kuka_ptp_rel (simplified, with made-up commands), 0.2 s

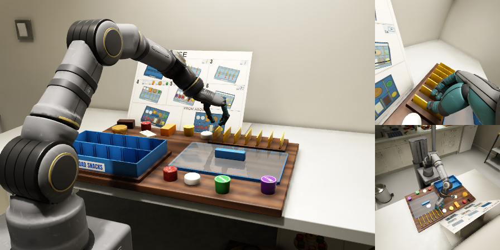R joints 2 36 -4 76 -43 54 114, 614 -146 88, 34 0 -94, 0 -100 0, 13, tips 13 27 105, 18 52 105, 3 52 105. Torso joints 493. Base. Camera -365 -441 406, 88 35 -31, 36 -93 -2

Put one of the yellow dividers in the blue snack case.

PTP_REL {A1 -0.18, A2 1.41, A3 -0.46, A4 0.49, A5 -0.55, A6 -1.56, A7 1.37}
GRIP(9.4)
SET_thumb({thumb_x 0.1, thumb_y 3.0, thumb_z 0.0})
SET_index({index_x 0.1, index_y -2.7, index_z -0.3})
SET_middle({middle_x 0.0, middle_y -2.3, middle_z 0.3})
